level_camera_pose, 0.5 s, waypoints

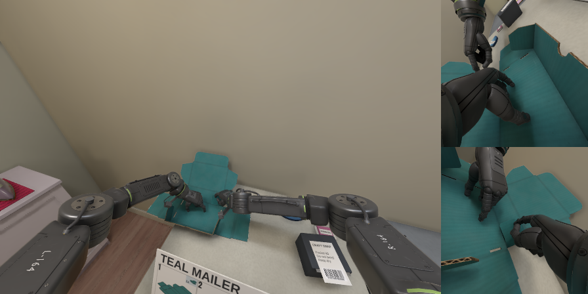R 11 608 424, -7 99 12, -43 -14 89, 0, tips 28 66 80, 25 93 101, 5 34 53, -8 32 49, -18 31 46. L -115 635 415, 0 100 0, -100 0 3, 43, tips 13 -1 104, 13 -78 105, 5 -37 62, -8 -33 55, -18 -33 50. Base. Camera 1449, 0 55 83, 100 0 0
R503652356493599512457486589000t500500500i500500500m500500500r500500500l500500500 L471659354500600500400500503043t500500500i500500500m500500500r500500500l500500500 B500500500

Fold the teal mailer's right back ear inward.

R507650352493599512446486583000i499501500 L471661354498600500400498503042t501501500i500506501l500500499
